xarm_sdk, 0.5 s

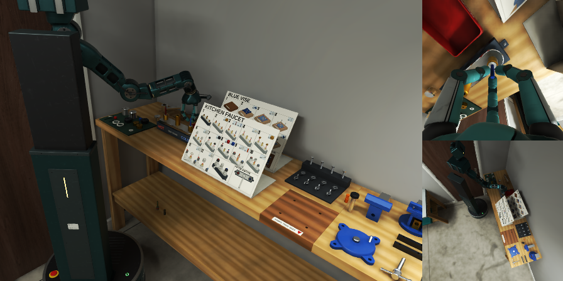R 257 -513 131, 0 0 -100, -91 42 0, 12, tips 0 -14 152, 13 7 152, -12 7 152. Base. Camera -1285 -526 791, 89 -6 -45, -4 -100 5
arm.set_servo_cartesian([256.9, -512.9, 130.8, 180.0, -0.2, -114.8])
arm.set_gripper_position(69)
arm.move_thumb(0.0, -14.3, 152.0)
arm.move_index(12.5, 7.2, 152.5)
arm.move_middle(-12.2, 7.1, 152.4)
base.move(0.0, 0.0, 0.0)

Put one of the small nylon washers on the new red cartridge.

arm.set_servo_cartesian([256.9, -512.9, 141.6, 180.0, -0.2, -114.8])
arm.set_gripper_position(96)
arm.move_thumb(0.0, -16.3, 152.0)
arm.move_index(14.5, 8.1, 152.6)
arm.move_middle(-14.7, 8.6, 152.5)
